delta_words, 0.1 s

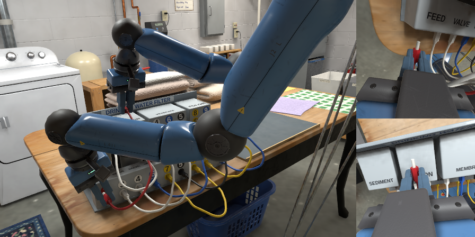R -167 236 787, -18 94 30, 85 0 52, 14. L -202 410 598, 20 95 24, 82 -29 50, 13. Base. Camera 485, -2 33 94, 100 5 0

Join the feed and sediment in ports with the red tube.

R right 1 down 3 near 1 close 14 L right 1 down 7 away 3 close 12 B500500500
